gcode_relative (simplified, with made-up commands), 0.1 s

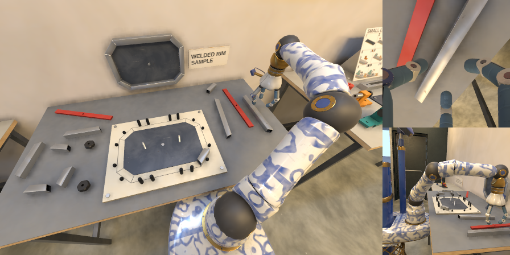R 481 -335 89, 0 0 -100, 0 -100 0, 56, tips 0 -36 147, 31 18 146, -31 18 146. Base. Camera 15 133 562, 62 -15 -77, -24 -97 0

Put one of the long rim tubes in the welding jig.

G91 G1 X-1.6 Y-0.3 Z-10.4 A0.0 B0.0 C0.0 S55.4
